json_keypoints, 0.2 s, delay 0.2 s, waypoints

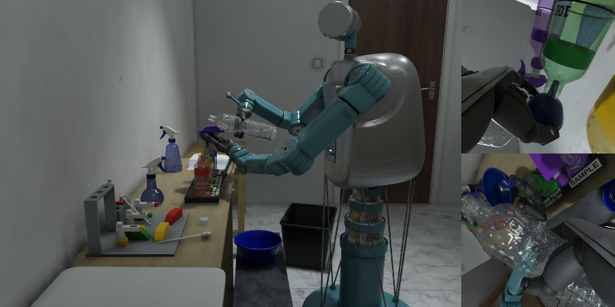R 468 -132 991, -12 99 2, 24 5 -97, 41, tips 14 16 123, 21 76 125, 4 68 129. L 597 -125 959, 83 -13 54, 12 99 5, 39, tips 16 -10 124, 16 -83 125, 6 -45 63. Base. Camera 401 1464 1225, 7 -98 -21, -100 -7 -2
{"right": {"points": [482.7, -251.1, 989.4, 460.8, -133.4, 1021.1, 475.5, -130.5, 961.8], "thumb": [13.6, 15.8, 123.1], "index": [20.9, 76.2, 124.6], "middle": [4.1, 67.6, 128.6]}, "left": {"points": [497.5, -110.1, 893.4, 600.5, -96.1, 960.3, 593.5, -154.8, 957.2], "thumb": [15.6, -9.7, 124.2], "index": [15.7, -82.9, 125.3], "middle": [6.3, -44.8, 62.9]}, "base": [0.0, 0.0, 0.000]}

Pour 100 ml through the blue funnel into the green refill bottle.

{"right": {"points": [481.8, -250.6, 978.0, 462.2, -132.3, 1001.9, 472.2, -130.6, 956.5], "thumb": [16.1, 38.8, 119.2], "index": [20.1, 67.2, 123.5], "middle": [4.3, 48.3, 121.2]}, "left": {"points": [497.4, -110.1, 885.6, 600.6, -95.3, 952.3, 593.4, -155.6, 949.2], "thumb": [15.8, -8.6, 124.2], "index": [15.6, -84.0, 125.4], "middle": [6.3, -44.8, 62.8]}, "base": [0.0, 0.3, 0.000]}
